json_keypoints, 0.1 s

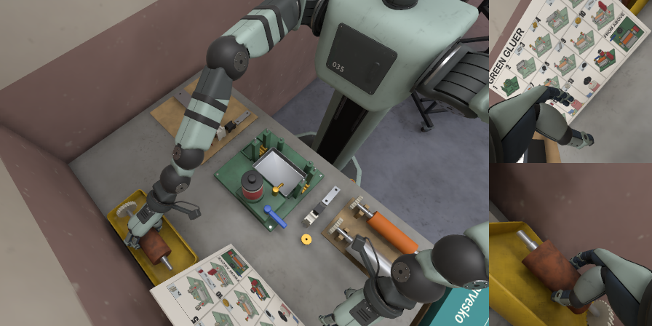R 767 -105 60, 35 -1 -94, 94 1 35, 47, tips 12 9 105, 20 68 105, 5 68 105, -9 36 47. L 540 324 109, 1 -1 -100, -100 1 -1, 66, tips 13 0 105, 20 -78 106, 6 -79 105, -8 -34 55. Base. Camera 623 165 715, -26 -34 -90, -73 69 -5
{"right": {"points": [724.6, -103.4, 172.8, 735.4, -105.2, 48.7, 798.0, -104.9, 72.1], "thumb": [12.5, 9.0, 104.5], "index": [19.6, 68.3, 105.2], "middle": [5.4, 68.4, 105.2], "ring": [-9.0, 35.8, 46.6]}, "left": {"points": [538.7, 324.1, 228.5, 497.6, 323.9, 107.9, 583.2, 323.1, 109.2], "thumb": [12.6, -0.1, 104.5], "index": [20.2, -78.3, 105.7], "middle": [5.6, -78.5, 105.2], "ring": [-8.3, -33.9, 55.1]}, "base": [0.0, 0.0, 0.000]}

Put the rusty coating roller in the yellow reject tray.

{"right": {"points": [724.2, -102.3, 156.6, 742.3, -104.0, 35.1, 790.8, -103.7, 53.4], "thumb": [16.9, 51.4, 89.6], "index": [17.9, 46.2, 100.3], "middle": [4.8, 47.3, 99.0], "ring": [-9.1, 35.8, 46.6]}, "left": {"points": [538.4, 324.5, 228.6, 497.3, 324.2, 107.9, 583.0, 323.5, 109.2], "thumb": [12.7, -1.0, 104.5], "index": [20.2, -78.5, 105.7], "middle": [5.6, -79.3, 105.1], "ring": [-8.3, -33.7, 55.0]}, "base": [-0.2, 0.0, 0.000]}
